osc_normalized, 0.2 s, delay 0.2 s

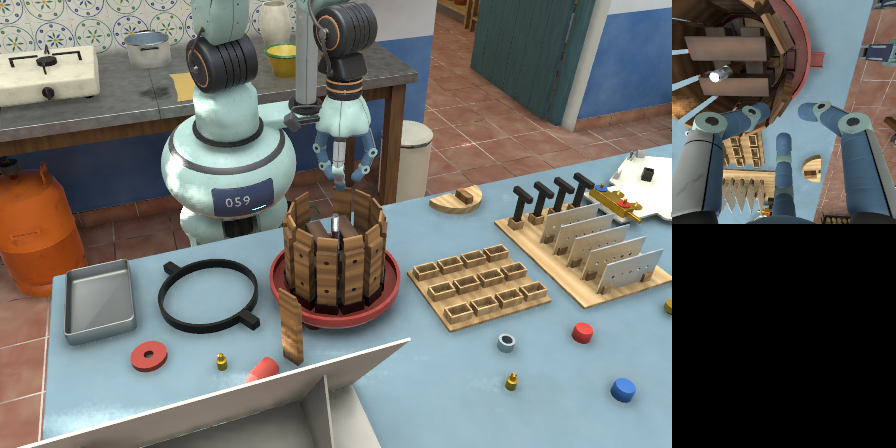R 375 124 197, 5 -2 -100, -86 50 -5, 34, tips 0 -25 147, 22 13 147, -21 12 146. Base. Camera 1129 -180 687, -75 29 -59, 36 93 1

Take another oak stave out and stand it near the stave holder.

[-0.001, 0.001, -0.107, 0.000, 0.000, 0.000, 0.52, 0.000, 0.000, 0.000, 0.000, 0.000, 0.000, 0.000, 0.000, 0.000, 0.000, 0.000, 0.000]
